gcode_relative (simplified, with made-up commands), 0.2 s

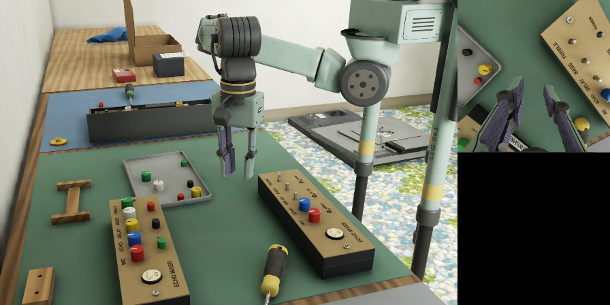R 593 162 97, -1 0 -100, -75 66 1, 30. Base. Camera 854 943 487, -27 -88 -40, -95 30 -1

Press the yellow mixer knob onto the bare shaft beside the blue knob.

G91 G1 X30.0 Y-35.4 Z-8.7 A0.1 B-0.3 C-8.6 S29.7
